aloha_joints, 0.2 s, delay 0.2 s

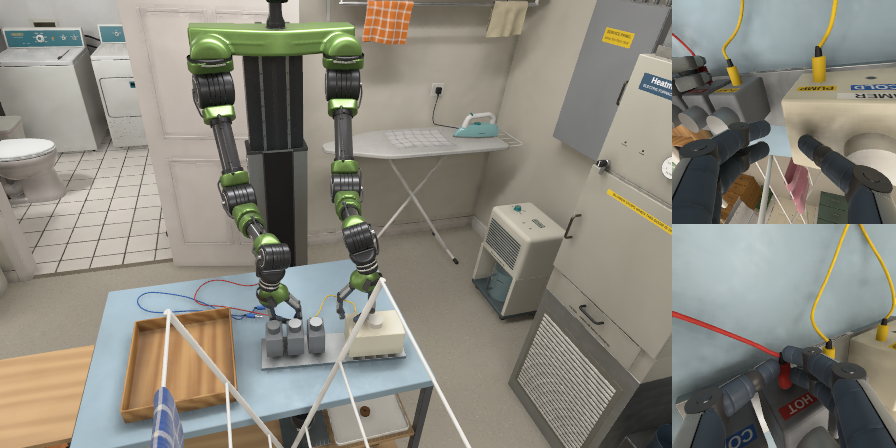R joints -12 28 69 -12 -97 -70, 644 -64 917, 15 47 -87, 10 87 48, 4, tips 0 -12 143, 12 7 146, -12 11 146. L joints -10 35 67 -18 -83 -94, 724 90 984, 19 -41 -89, 36 87 -32, 26, tips 0 22 145, 12 -21 146, -12 -21 147. Torso joints 712. Base. Camera 1575 -203 1889, -80 23 -55, 25 97 4
[-0.172, 0.611, 1.175, -0.317, -1.445, -1.637, 0.21, 0.000, 0.022, 0.145, 0.012, -0.021, 0.146, -0.012, -0.021, 0.147, -0.209, 0.488, 1.205, -0.209, -1.690, -1.219, 0.03, 0.000, -0.012, 0.143, 0.012, 0.007, 0.146, -0.012, 0.011, 0.146, 0.712, 0.000, 0.000, 0.000]

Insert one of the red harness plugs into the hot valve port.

[-0.166, 0.615, 1.117, -0.302, -1.423, -1.630, 0.41, 0.000, 0.049, 0.148, 0.012, -0.022, 0.147, -0.012, -0.021, 0.147, -0.204, 0.520, 1.156, -0.211, -1.667, -1.215, 0.00, 0.000, 0.018, 0.124, 0.012, -0.020, 0.130, -0.012, -0.016, 0.131, 0.710, 0.000, 0.000, 0.000]
